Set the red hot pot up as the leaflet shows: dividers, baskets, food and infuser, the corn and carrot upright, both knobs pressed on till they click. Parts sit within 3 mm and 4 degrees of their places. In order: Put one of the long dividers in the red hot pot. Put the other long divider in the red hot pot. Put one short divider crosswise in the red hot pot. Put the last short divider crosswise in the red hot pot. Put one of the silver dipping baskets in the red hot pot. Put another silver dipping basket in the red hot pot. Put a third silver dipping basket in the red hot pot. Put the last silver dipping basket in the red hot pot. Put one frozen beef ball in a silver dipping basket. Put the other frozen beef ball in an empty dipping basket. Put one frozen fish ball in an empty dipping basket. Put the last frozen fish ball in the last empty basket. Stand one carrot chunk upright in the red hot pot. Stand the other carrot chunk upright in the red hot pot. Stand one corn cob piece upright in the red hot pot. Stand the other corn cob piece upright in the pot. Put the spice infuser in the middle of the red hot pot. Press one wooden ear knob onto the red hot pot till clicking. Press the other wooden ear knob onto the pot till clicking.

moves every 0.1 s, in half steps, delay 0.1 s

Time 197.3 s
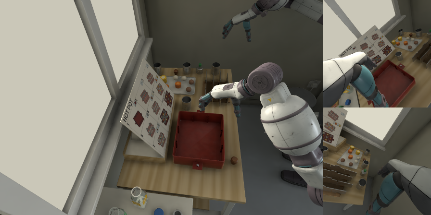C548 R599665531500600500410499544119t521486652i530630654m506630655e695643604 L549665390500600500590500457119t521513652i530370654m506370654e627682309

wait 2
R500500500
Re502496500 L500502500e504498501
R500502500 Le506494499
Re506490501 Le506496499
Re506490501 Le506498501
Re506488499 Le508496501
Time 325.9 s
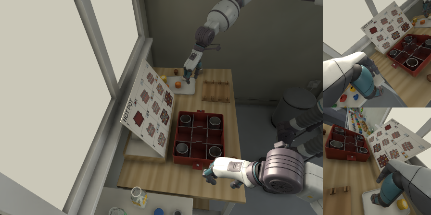C548 R528700488499600500425499434026t521526653i522589655m508555593e630612576 L540678320499600500591501459044t521474653i530410655m506410654e666639262

R468522606495500507500e535516520
R469538600495500505500e525526510
R471550586e512530500
R482562558
R491556529502500500500
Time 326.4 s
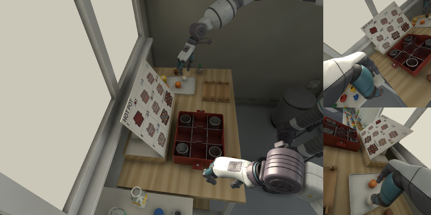C548 R520707514495600495425493434026t521526653i522589655m508555593e637617579 L540678320499600500591500459044t521474653i530410655m506410654e666639262

R496534510
hold
R500500498
hold
hold
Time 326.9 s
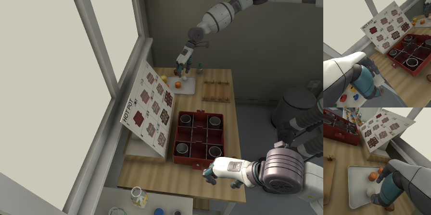C548 R518715518494600496425493434026t521526653i522589655m508555593e636621578 L540678320500600500591500459044t521474653i530410655m506410654e666639262

hold
R500514500
R504526499t500502500i500497500
R504534499t501506500i501494500
R500530500i501494500
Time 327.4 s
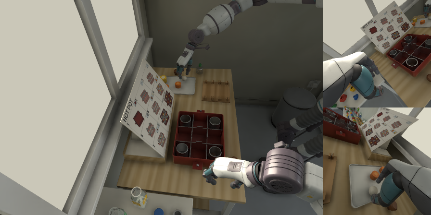C548 R519719518495600496425493434024t521527653i522588655m508555593e636623577 L540679320500600500591500459044t521474653i530410655m506410654e666639262

R500522500t500504500i501494500
Rt500504500i501494500
Ri500494500
Rt499500500i500498500
Rt500502499i500497499m500499498
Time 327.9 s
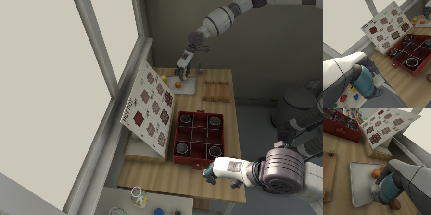C548 R519722518494600496425493434015t522532653i523580655m508555593e636625576 L540678320500600500591500459044t521474653i530410655m506410654e666639262

Rt500505499i500495499m501499496
hold
Rm500500497
hold
Rm500500498
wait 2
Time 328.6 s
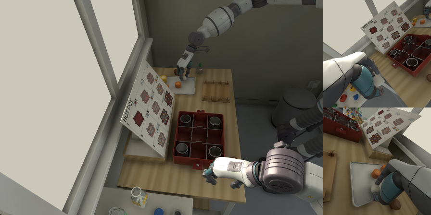C548 R519722518494600496425493434013t521533653i523579655m509554587e636625576 L540678320500600500591500459044t521474653i530410655m506410654e666639262

R500470498e501478506
R499438492e502462512
R495412471e496452510
R499418445e488458502
R493426420500500498500e471462491
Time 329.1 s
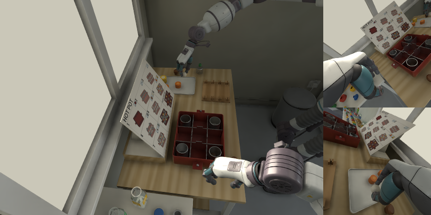C548 R519709514494600496425493434013t521533653i523579655m509554587e636619578 L540678320500600500591500459044t521474653i530410655m506410654e666639262

R492450403503500496500e455472478
R490474391505498495500e441482466
R486482388505498495500e436486457
R491494385503500494500e435494451
R491496387503500496500e438496449
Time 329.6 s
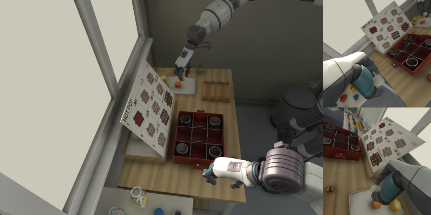C548 R516699488498600499425498434013t521533653i523579655m509554587e624612572 L540679320500600500591500459044t521474653i530410655m506410654e666639262

R491500387503500496500e437502443
R491500387503500496500e437506439
R491498385503500496500e438504435
R491500385505500497500e439506431
R491500387e442506425
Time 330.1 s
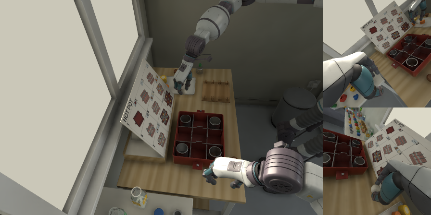C548 R514699458502600502425502434013t521533653i523579655m509554587e608612557 L540679320500600500591500459044t521474653i530410655m506410654e666639262

R491500387502500498500e444506422
R491498387503500496500e445504418
R491502387505500497500e448508414
R491498385504500499500e450506410
R491498385502500498500e455504407
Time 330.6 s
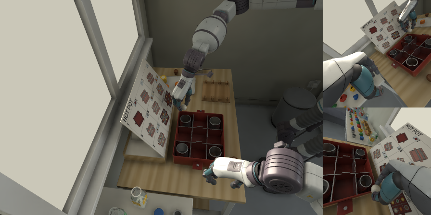C548 R511699428505600505425507434013t521533653i523579655m509554587e593614536 L540678320500600500591500459044t521474653i530410655m506410654e666639262

R491500387503500496500e460504402
R491498387503500496500e462504398
R491498387505500497500e467504395
R491502387505500497500e470506389
R489498385504500499500e477502387
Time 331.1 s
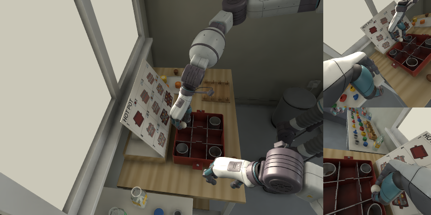C548 R509700399509599508425512435013t521533653i523579655m509554587e582615509 L540679320500600500591500459044t521474653i530410655m506410654e666639262

R490500389502500498500e484504390
R493502408e493516410
R495502432e502534438
R498502465e503530468
Re502514490
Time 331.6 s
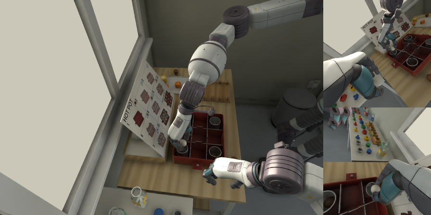C548 R506700375511599510426515435013t521533653i523579655m509554587e578619484 L540679320500600500591500459044t521474653i530410655m506410654e666639262

hold
hold
R500510500
R500516500e504524499
R500520500t501504500e509534497
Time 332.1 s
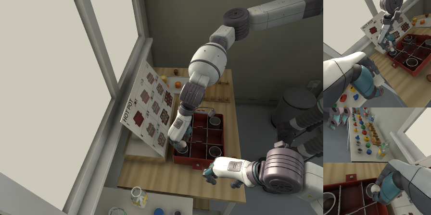C548 R506701375510599510426514435013t521533653i523579655m509554587e579621482 L540678320500600500591500459044t521474653i530410655m506410654e666639262

R500520500e509532497
R500518500e505520495
R500518500t501502499i500498499e503514496
R500510500t500501500i500499500
R500504500t500499500i500501500
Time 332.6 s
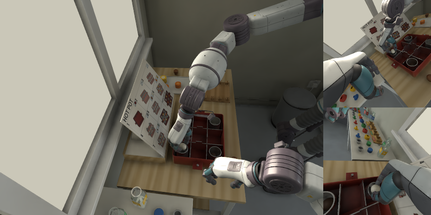C548 R506705375510599510426514435013t522533653i523579655m509554587e580627482 L540678320500600500591500459044t521474653i530410655m506410654e666639262

hold
Rt500499500i500501500
Rt500498500i500503500m500500501
Rt500495500i499507500m500500503
hold
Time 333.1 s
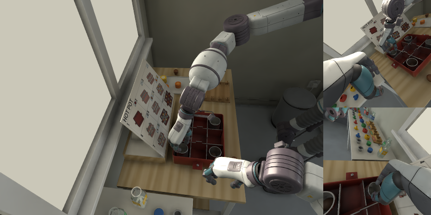C548 R506706375510599510426514435016t522531654i523581655m509554587e580628482 L540678320500600500591500459044t521474653i530410655m506410654e666639262

Rt500498500m500500503
Rt500501500m500500503
hold
Rm500500502
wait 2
R500492500
R500484500
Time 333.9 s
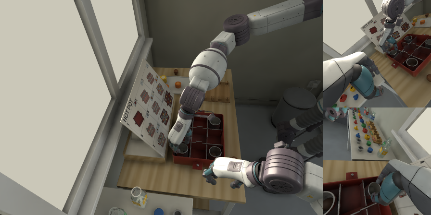C548 R506706375510599510426514435021t522529654i522587655m509554593e580628482 L540678320500600500591500459044t521474653i530410655m506410654e666639262

R500478500
R502478500
R506480501
R512480500
R520482499t500497499i500503499
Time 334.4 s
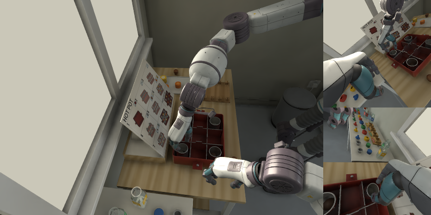C548 R507701375510599510426514435021t522529654i522587655m509554593e580626483 L540678320500600500591500459044t521474653i530410655m506410654e666639262

R527484498500500498500t499493499i499507499
R531488499501504494500t500490500i499510500
R531492499502506490500t500489500i499511500
R533494499502506488500t500489500i500510500e499492504
R536498500500506486500t500489500i500510500e499494506
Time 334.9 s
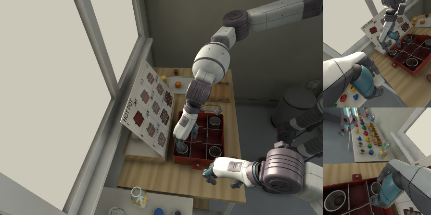C548 R513697375514599510425517437036t521519653i521597655m509554593e580624486 L540678320500600500591500459044t521474653i530410655m506410654e666639262

R536498500500506488500t500489500i500511500
R538500500502506488500t500489500i500511500
R538498500502506490500t500489500i500511500
R536500500500506488500t500489500i500510500
R535502498500506488500t500489500i500510500
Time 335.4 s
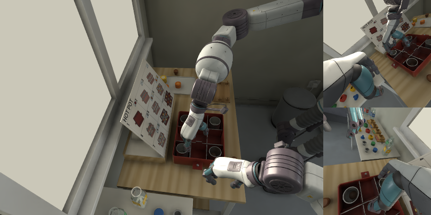C548 R524696375524597509423525441062t521502653i521615655m509554593e580624488 L540678320500600500591500459044t521474653i530410655m506410654e666639262

R531500499502508488500t500490499i500509498
R529500499502506490500t500492498i500507498
R526502500501504492500
R524502500
R522502500e501496508
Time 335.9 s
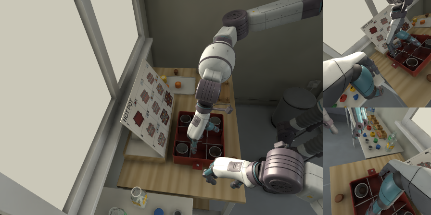C548 R532697374533594508423532445084t521487652i521628653m509554593e580626489 L540678320500600500591500459044t521474653i530410655m506410654e666639262

R518502499
R512502500
hold
R502500500
R500500500
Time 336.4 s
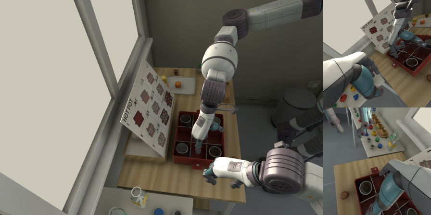C548 R536697374534594508423533446085t521486651i521629653m509554593e581625491 L540678320500600500591500459044t521474653i530410655m506410654e666639262

hold
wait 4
R523502508
R548506514
R570508520498500500500
R576508521e509508544
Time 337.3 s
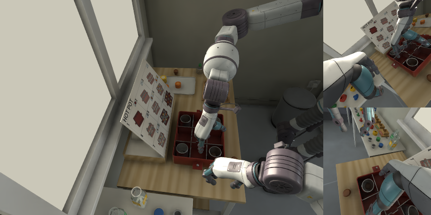C548 R541698376534594508423533446085t521486651i521629653m509554593e581626494 L540679320500600500591500459044t521474653i530410655m506410654e666639262

R564516519
R544526514
R523542506
R504550503
R495546503
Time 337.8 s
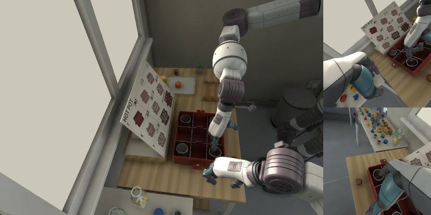C548 R555703379533594507423532445085t521486651i521629653m509554593e584630502 L540678320500600500591500459044t521474653i530410655m506410654e666639262

R495534503
R498522502e502504498
R500516500
R502506498
R507504497
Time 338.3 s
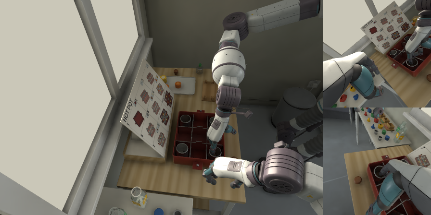C548 R554712380534594508423532445085t521486651i521629653m509554593e585634501 L540678320500600500591500459044t521474653i530410655m506410654e666639262

R509502495
R509502495i501500500
R511500496
R509500495
hold
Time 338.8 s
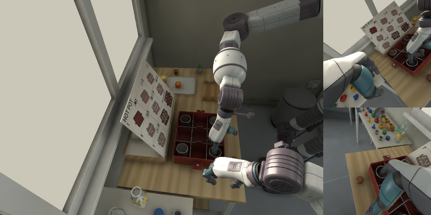C548 R556712379534594507423532445085t521486651i522630652m509554593e585635500 L540678320500600500591500459044t521474653i530410655m506410654e666639262

R502500498
R500492500
R500480500i500498500
R498460500i500499501
R496444499i500501500
